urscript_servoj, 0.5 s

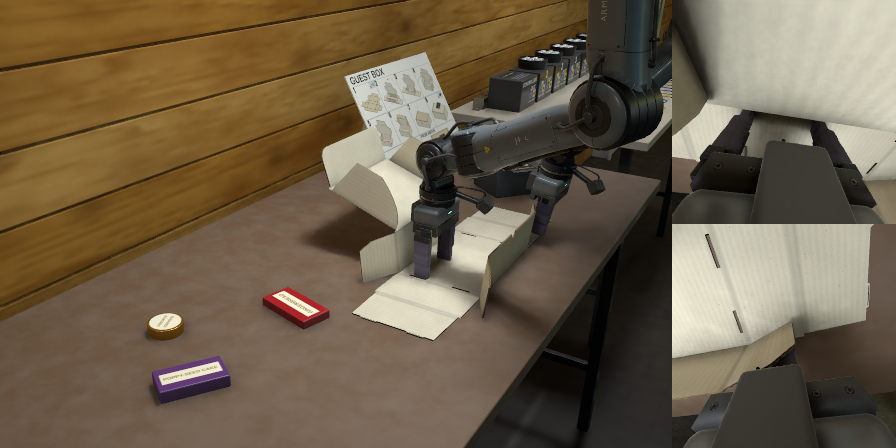R joints -16 28 -57 98 14 -60 51, 170 -119 27, 15 0 -99, -4 -100 -1, 0. L joints -13 2 -23 82 10 -70 12, 296 120 15, 0 0 -100, -3 -100 0, 83. Torso joints 652. Base. Camera -185 1243 611, 49 -78 -39, -85 -53 1
servoj([-0.2819, 0.4972, -1.0001, 1.7048, 0.2470, -1.0536, 0.8958]) # right
rq_move(255) # right
servoj([-0.2222, 0.0326, -0.4069, 1.4352, 0.1661, -1.2145, 0.2161]) # left
rq_move(29) # left
set_torso([0.652])
set_base([0.000, 0.000, 0.0000])

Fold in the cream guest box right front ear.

servoj([-0.2243, 0.2369, -0.7613, 1.5655, -0.0862, -1.1850, 0.9096]) # right
rq_move(254) # right
servoj([-0.2204, 0.0290, -0.4031, 1.4078, 0.1585, -1.1928, 0.2135]) # left
rq_move(28) # left
set_torso([0.651])
set_base([0.000, 0.000, -0.0001])
